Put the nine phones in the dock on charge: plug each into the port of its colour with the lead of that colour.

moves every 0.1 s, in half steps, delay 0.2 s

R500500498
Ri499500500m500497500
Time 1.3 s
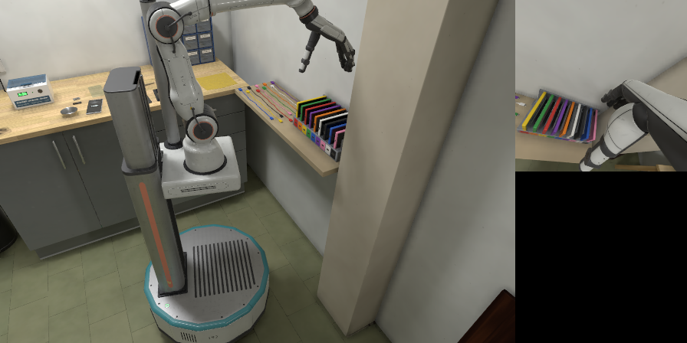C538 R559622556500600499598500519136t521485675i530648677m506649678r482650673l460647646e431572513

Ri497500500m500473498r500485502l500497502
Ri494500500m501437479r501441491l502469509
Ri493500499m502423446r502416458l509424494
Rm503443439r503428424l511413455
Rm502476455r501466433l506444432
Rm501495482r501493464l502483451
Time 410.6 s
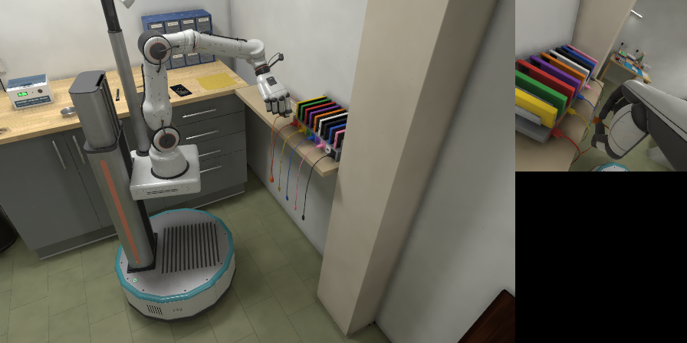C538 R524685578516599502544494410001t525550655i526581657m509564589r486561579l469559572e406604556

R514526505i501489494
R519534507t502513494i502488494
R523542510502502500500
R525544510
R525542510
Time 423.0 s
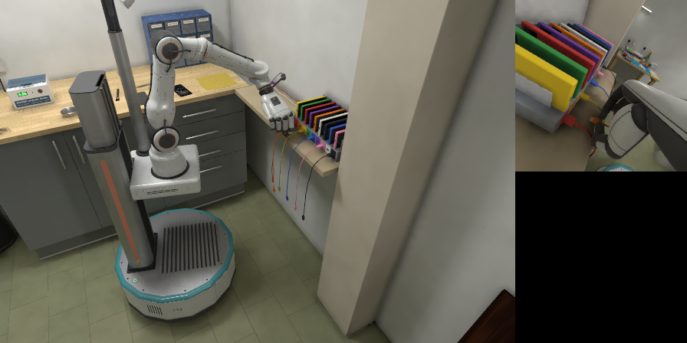C538 R529709580515599503548495412001t526551655i526581657m509564589r486561579l469559572e416605561

R498502498
R498500498
hold
hold
hold
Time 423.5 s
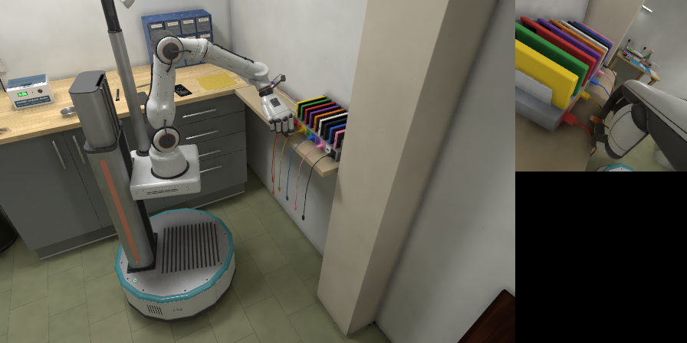C538 R528710580515599503548495412001t526551655i526581657m509564589r486561579l469559572e416605561

hold
R498500498
hold
hold
R500500498
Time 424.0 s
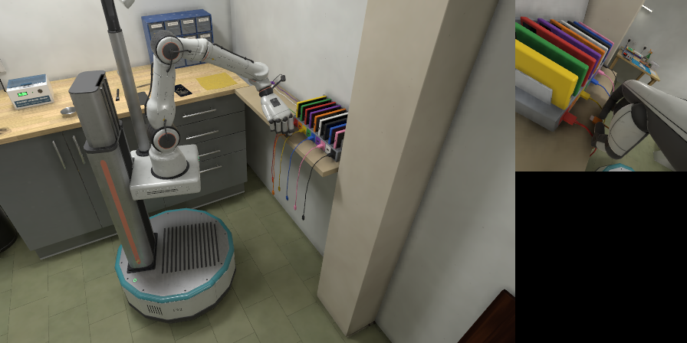C538 R528710580515599503548495412001t526551655i526581657m509564589r486561579l469559572e416605561

hold
hold
hold
hold
hold
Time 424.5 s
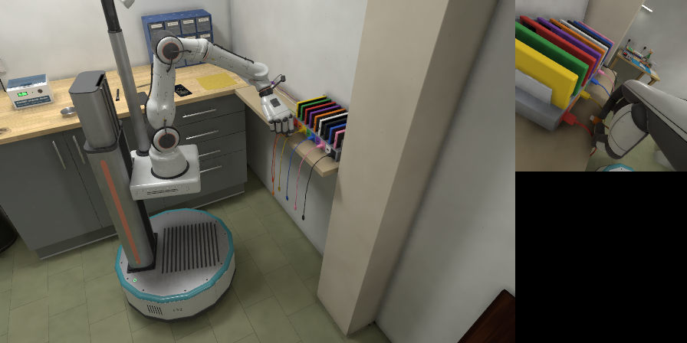C538 R528710580515599503548495412001t525551655i526581657m509564589r486561579l469559572e416606561

hold
R498500500
R498502500
hold
hold
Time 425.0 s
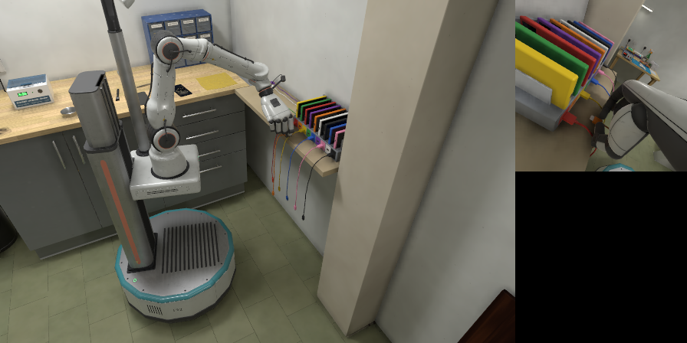C538 R528710580515599503548495412001t525551655i526582657m509564589r486561579l469559572e416606561

hold
R500498498
R500494498
R500488500
R502482502
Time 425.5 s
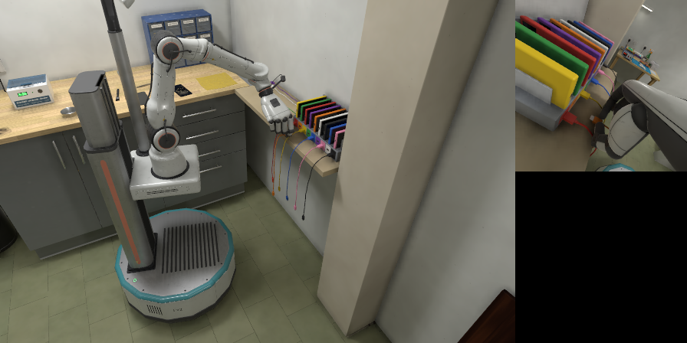C538 R528710580515599503548495412001t525551655i526582657m509564589r486561579l469559572e416606561

R510480505502500498500
R517482507
R523484510502502498500
R523484510504502498500
R517488509
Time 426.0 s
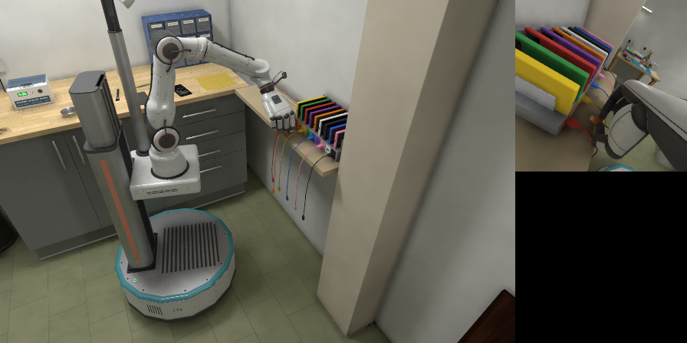C538 R530706581516599503548495412001t525551655i526581657m509564589r486561579l469559572e416606561

R510490503
hold
hold
hold
hold
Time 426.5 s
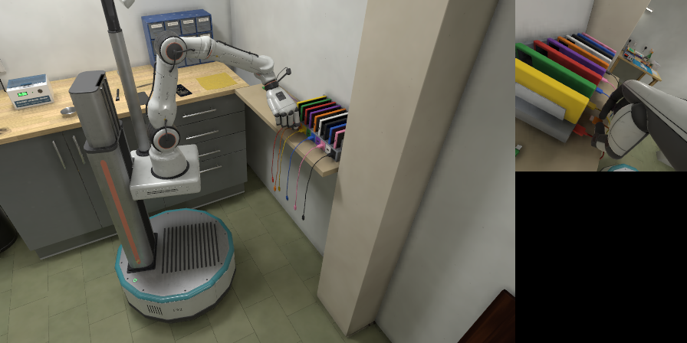C538 R535704584517598505547496412001t525551655i526581657m509564589r486561579l469559572e419606562

hold
hold
hold
hold
hold
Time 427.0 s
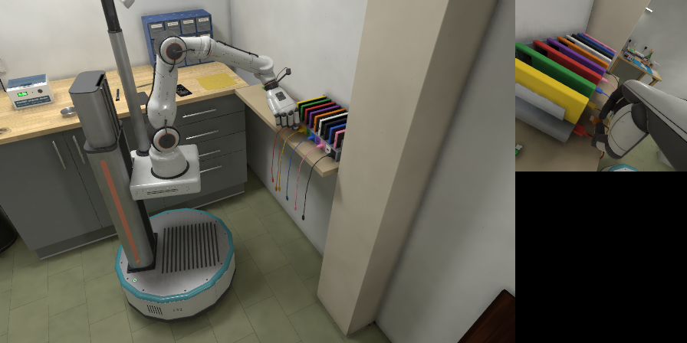C538 R535704584517598505547496412001t525551655i526581657m509564589r486561579l469559572e419606562

hold
hold
R500498500
hold
hold
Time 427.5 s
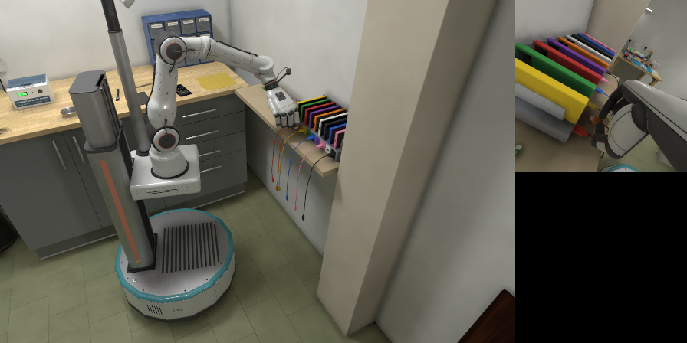C538 R535704584517598505547496412001t525551655i526581657m509564589r486561579l469559572e419606562

R498498498
hold
hold
hold
hold
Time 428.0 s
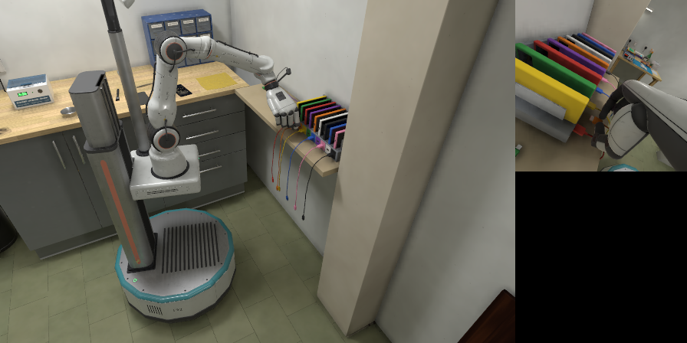C538 R535704584517598505547496412001t525551655i526581657m509564589r486561579l469559572e419606562

hold
R504500502
R510502505500502500500
R515504507
R517502509500502498500
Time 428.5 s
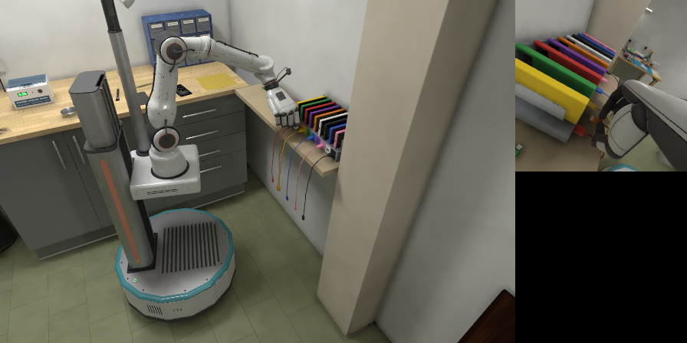C538 R535704584517598505547496412001t525551655i526581657m509564589r486561579l469559572e419606563

R515502507
R512498505
R508498503
R504498502
hold
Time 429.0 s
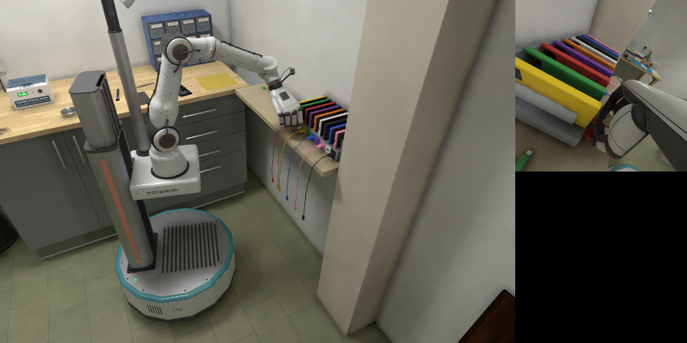C538 R539705586517598504545496411001t525551655i526581657m509564589r486561579l469559572e424608565

hold
hold
hold
hold
hold
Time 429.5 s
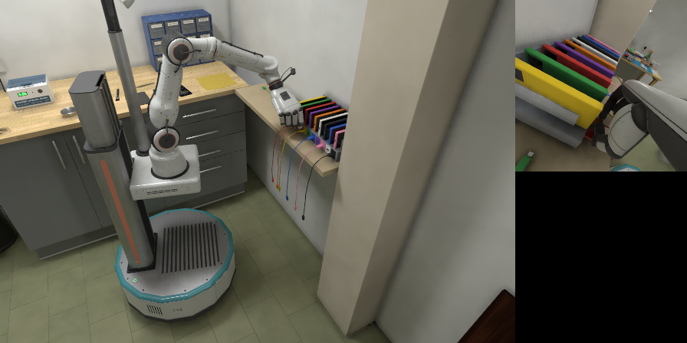C538 R540705586517598504545496411001t525551655i526582657m509564589r486561579l469559572e424608565

R498498498
hold
R498498496
hold
R502498498
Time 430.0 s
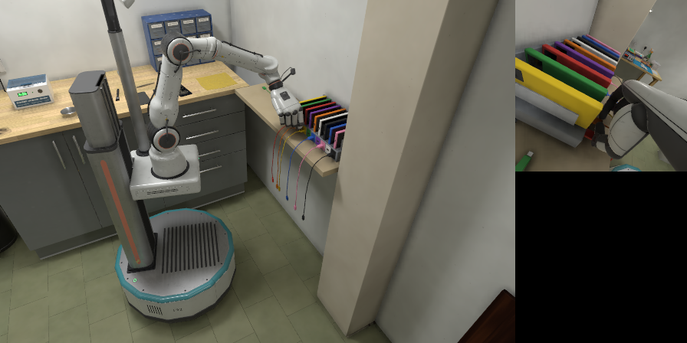C538 R540705586518598505545496411001t525551655i526582657m509564589r486561579l469559572e424608565

hold
R502498500
hold
hold
hold
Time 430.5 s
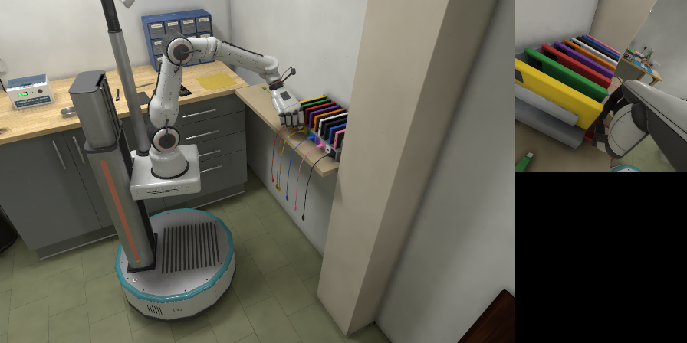C538 R540705586517598504545496411001t525551655i526582657m509564589r486561579l469559572e424608565

hold
R498496498
hold
R496496498
hold
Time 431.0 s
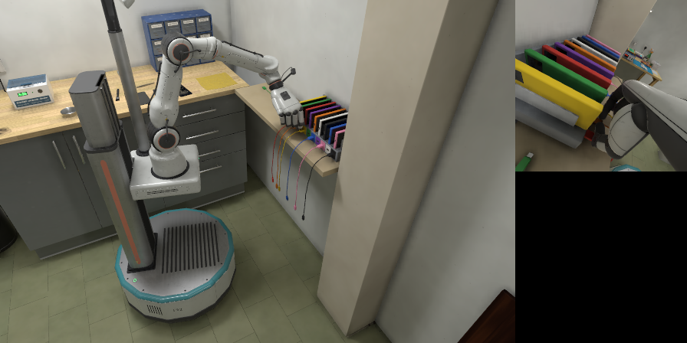C538 R540704586518598505545496411001t525551655i526582657m509564589r486561579l469559572e424608565

R498496498
R500496500
R502498500
hold
R502500500
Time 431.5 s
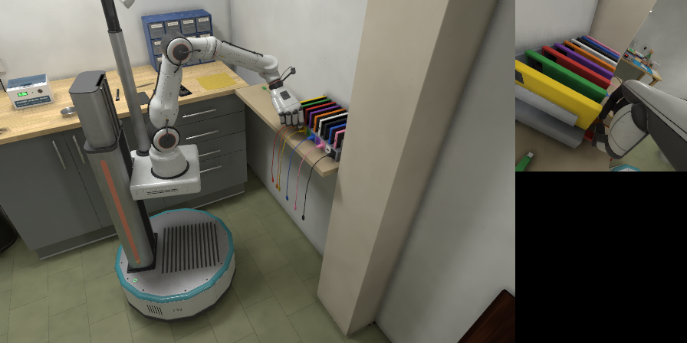C538 R540704586518598504545496411001t525551655i526582657m509564589r486561579l469559572e424608565

hold
hold
hold
hold
R498498500
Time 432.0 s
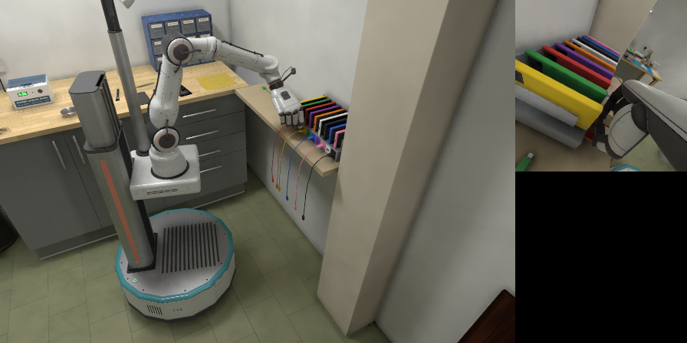C538 R540704586517598504545496411001t524551655i526582657m509564589r486561579l469559572e424608565

hold
R496498498
R496500496
R496502494
R500502494
R502500496
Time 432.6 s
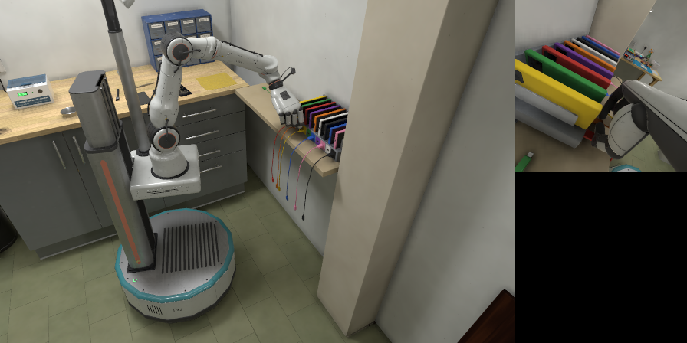C538 R540704586518598505545496411001t525551655i526582657m509564589r486561579l469559572e424608565

R502500498
R502500500
R502498500
R502498500
hold
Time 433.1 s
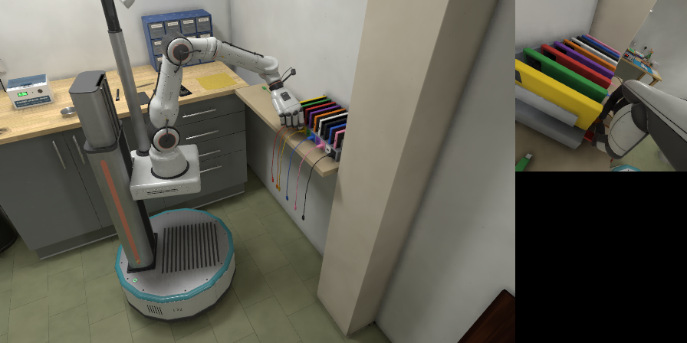C538 R540705586517598504545496411001t525551655i526582657m509564589r486561579l469559572e424608565

hold
hold
hold
R500498500
R498498498
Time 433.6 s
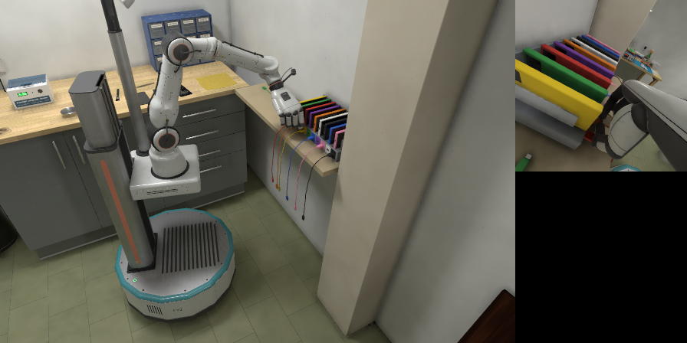C538 R540705586517598504545496411001t524551655i526582657m509564589r486561579l469559572e425608565

R496496498
R494496498
R496496500
R500496500
R502498502
R502498502
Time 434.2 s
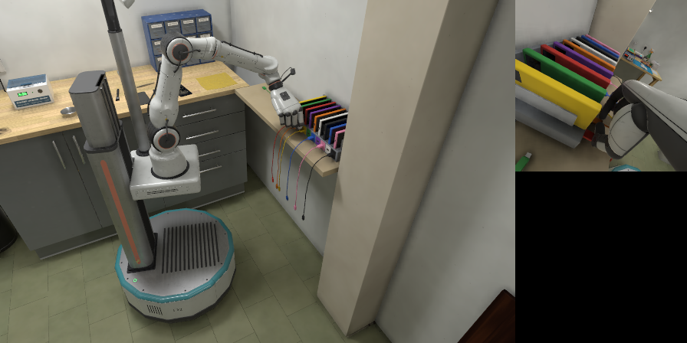C538 R540705586518598505545496411001t525551655i526582657m509564589r486561579l469559572e424608565

R502498500
hold
hold
hold
hold
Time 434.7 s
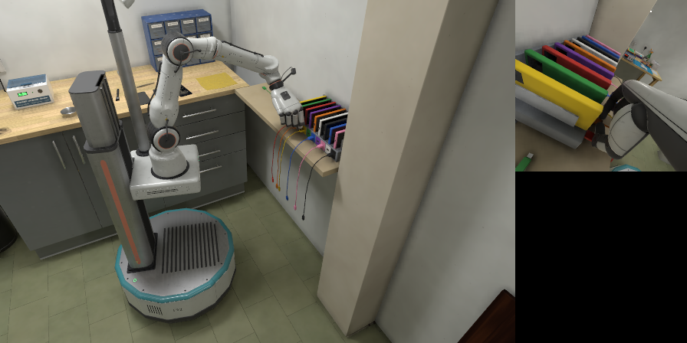C538 R540704586517598504545496411001t524551655i526582657m509564589r486561579l469559572e424608565

R500500500
hold
R500500502
R502500502
hold
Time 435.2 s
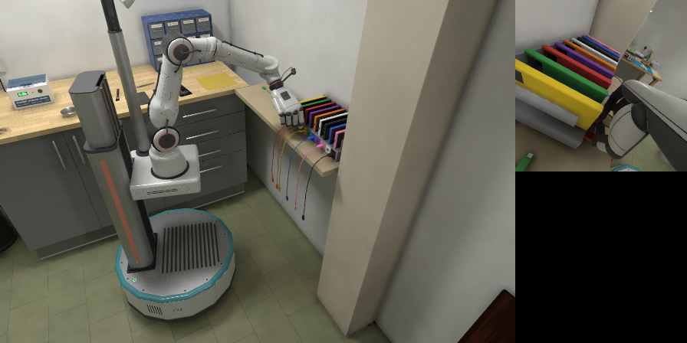C538 R540705586518598504545496411001t524551655i526582657m509564589r486561579l469559572e424608565

R502500498
R504498498
hold
hold
hold
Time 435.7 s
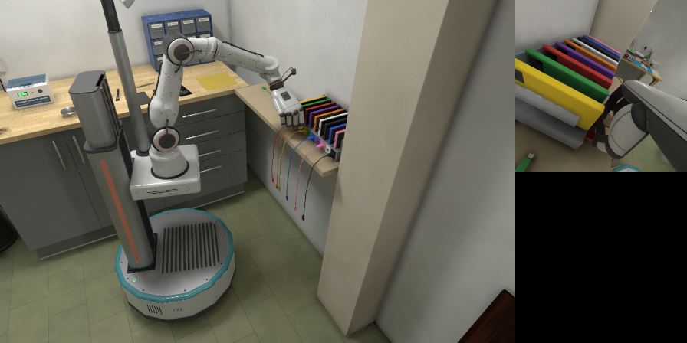C538 R541705586517598504545496411001t524551655i526582657m509564589r486561579l469559572e425608565

hold
hold
hold
R502498502
R502498504
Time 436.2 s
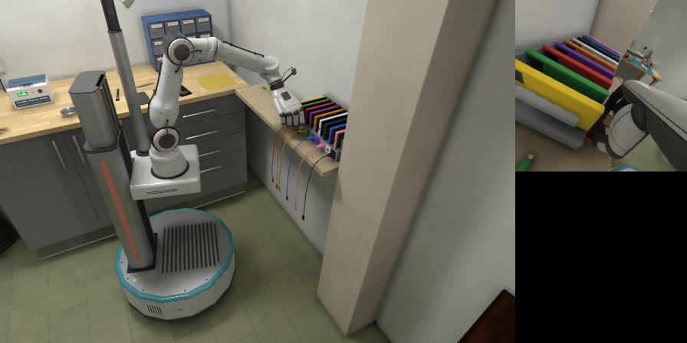C538 R541705586517598504545496411001t523551655i526582657m509564589r486561579l469559572e425608565

hold
R500498502
hold
hold
hold
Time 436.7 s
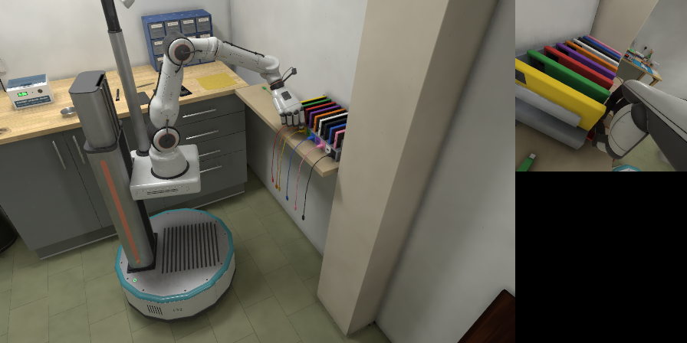C538 R541705587518598504545496411001t524551655i526582657m509564589r486561579l469559572e425608566

R500498500
hold
R502498500
hold
hold
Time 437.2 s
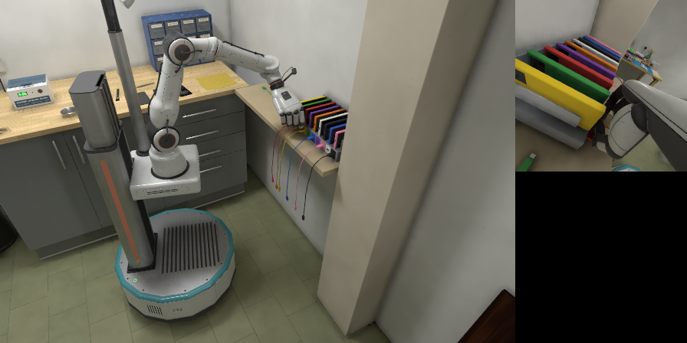C538 R541705587518598504545496411001t524551655i526582657m509564589r486561579l469559572e425608566

R504498500
Rt504512494
R502498502
hold
hold
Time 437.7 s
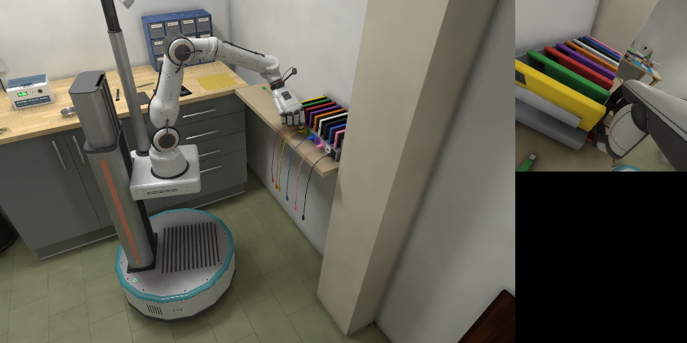C538 R541705587517598504545496411001t523551655i526582657m509564589r486561579l469559572e425608566

hold
hold
hold
hold
hold
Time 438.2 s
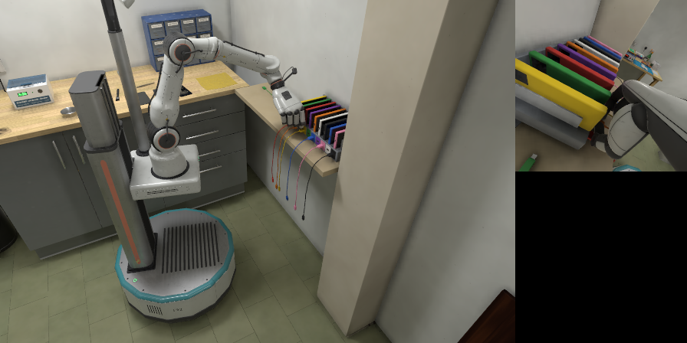C538 R542704587518598504545496411001t526550655i526581657m509564589r486561579l469559572e426609566

hold
hold
hold
R500498498t501516492i503485491
Rt501517492i503484491
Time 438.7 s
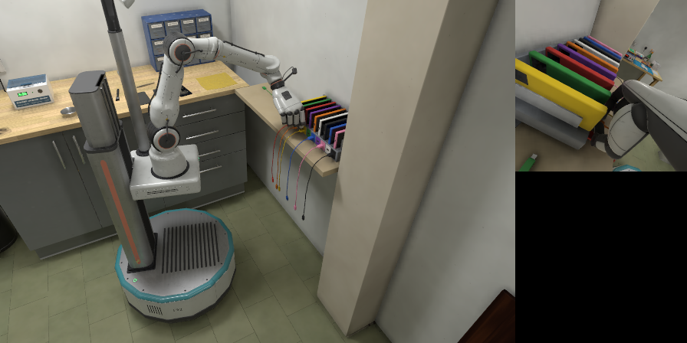C538 R542704587518598504545496411001t526550655i526581657m509564589r486561579l469559572e426609566

R500496498t501518491i503483490
hold
hold
hold
hold
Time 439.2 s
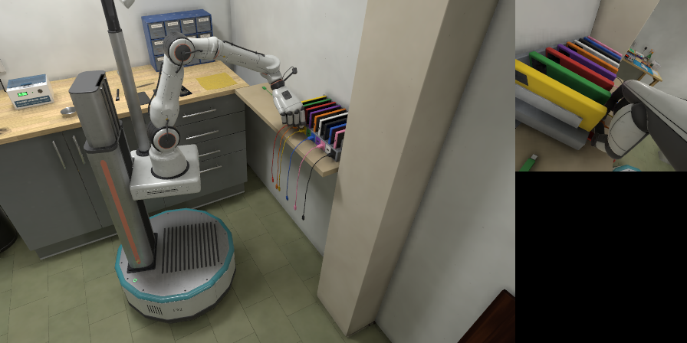C538 R542704587518598504545496411001t526550656i526581657m509564589r486561579l469559572e426608566

hold
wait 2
R500498498
hold
R502498500
hold
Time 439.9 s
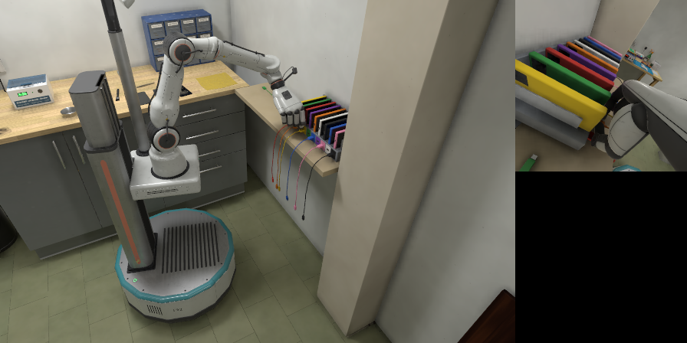C538 R542704587518598504545496411001t526550655i526581657m509564589r486561579l469559572e426609566

hold
hold
R502498502504500502500
R502498502506500502500
R502498500506500503500
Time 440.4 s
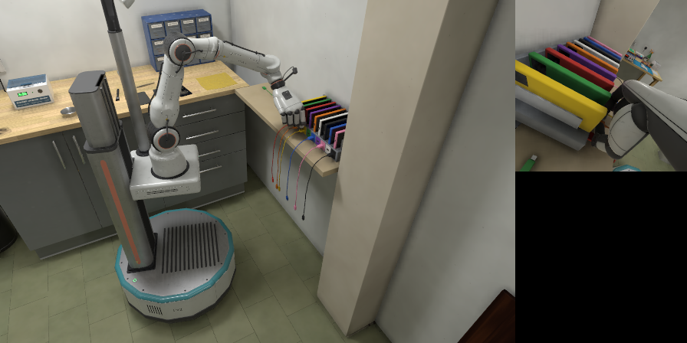C538 R542704587517598504545496411001t525550655i526581657m509564589r486561579l469559572e426609566

R502500498508500503500
R504500498508500503500
hold
R502500500502500502500
hold
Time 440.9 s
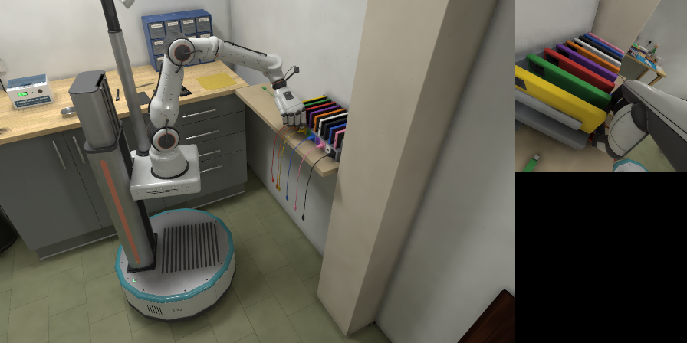C538 R542704587515598511545503411001t524550656i526581657m509564589r486561579l469559572e426608565

hold
R500500500t504521489i504481488
R500500498t505523488i505479487
R498500498500500498500i505478487
hold
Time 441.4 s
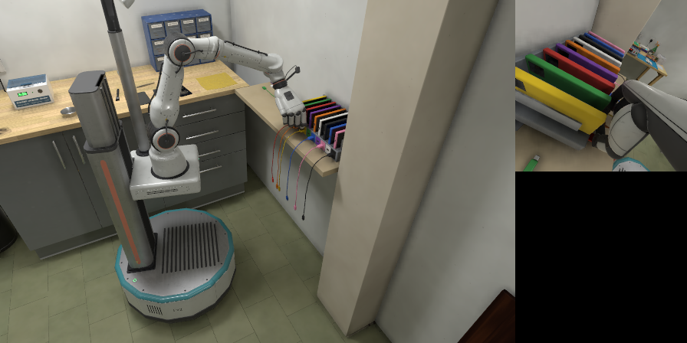C538 R542704587514598511545504411001t524550656i526581657m509564589r486561579l469559572e426608565

Rt505524486
hold
hold
hold
hold
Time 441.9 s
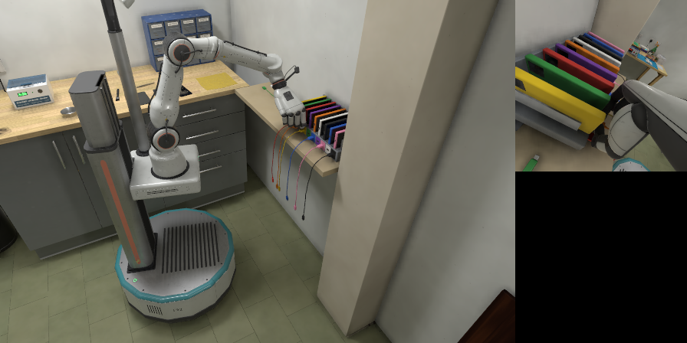C538 R542704587515598511545503411001t525550657i526580657m509564589r486561579l469559572e426608565

hold
hold
hold
R502498498
R504498498
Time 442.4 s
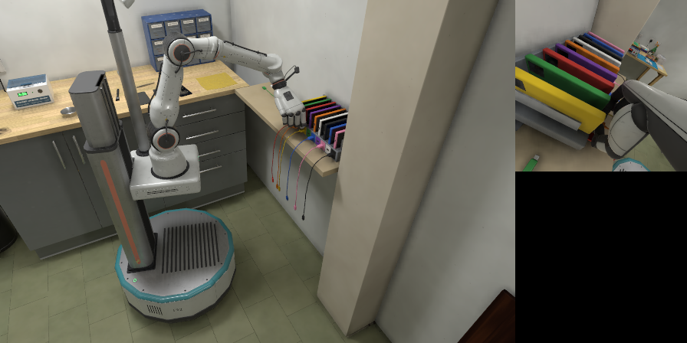C538 R542704587515598511545503411001t525550657i526580657m509564589r486561579l469559572e426608565

R504500500498500500500t504525485i504480488
R502500502
R502500504
R504500506498500498500
hold
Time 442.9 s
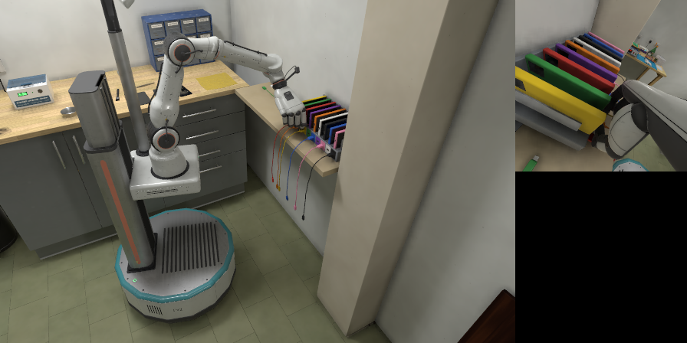C538 R542704587515598510545503411001t525550656i527580657m509564589r486561579l469559572e426608565

R502500502
R502500500
R504500500498498500500
hold
hold
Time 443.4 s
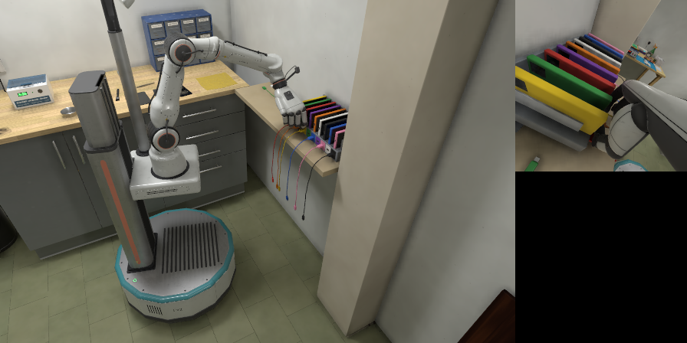C538 R543704587515598509545501411001t524550656i528580657m509564589r486561579l469559572e426609565

R502500502500500498500
hold
hold
hold
hold
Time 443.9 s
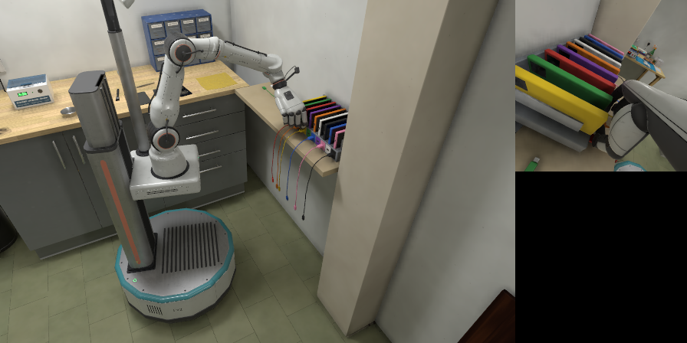C538 R543704587516598508545500411001t524550656i528581657m509564589r486561579l469559572e427609566

Rt507525486
R500500504498500500500
hold
R500500504498500498500
R502500504
